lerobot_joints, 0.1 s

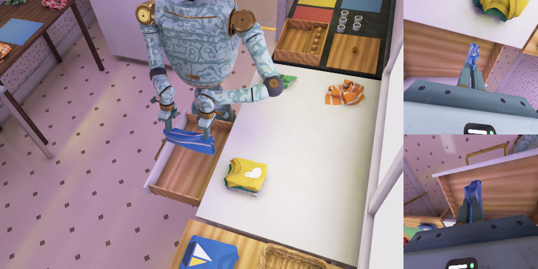R joints 23 -5 -35 102 125 138 72, 433 -37 957, 28 0 -96, -96 1 -28, 7. L joints 59 41 -80 113 77 -99 12, 432 161 958, 28 -1 -96, 96 0 28, 5. Torso joints 437. Base. Camera 1335 626 2279, -54 -29 -79, -34 93 -11
{"right_j1.pos": 23.1, "right_j2.pos": -5.1, "right_j3.pos": -34.8, "right_j4.pos": 101.7, "right_j5.pos": 125.3, "right_j6.pos": 138.0, "right_j7.pos": 72.3, "right_grip.pos": 6, "left_j1.pos": 59.3, "left_j2.pos": 41.1, "left_j3.pos": -79.9, "left_j4.pos": 113.5, "left_j5.pos": 77.2, "left_j6.pos": -99.2, "left_j7.pos": 12.0, "left_grip.pos": 5, "t1.pos": 437.3, "forward.pos": 0.0, "left.pos": 0.0, "turn_left.pos": 0.0}

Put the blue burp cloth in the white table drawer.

{"right_j1.pos": 23.6, "right_j2.pos": -4.9, "right_j3.pos": -35.1, "right_j4.pos": 102.0, "right_j5.pos": 124.9, "right_j6.pos": 138.9, "right_j7.pos": 72.1, "right_grip.pos": 7, "left_j1.pos": 59.6, "left_j2.pos": 41.3, "left_j3.pos": -79.7, "left_j4.pos": 113.8, "left_j5.pos": 77.5, "left_j6.pos": -99.6, "left_j7.pos": 12.2, "left_grip.pos": 4, "t1.pos": 427.0, "forward.pos": 0.0, "left.pos": 0.0, "turn_left.pos": 0.0}
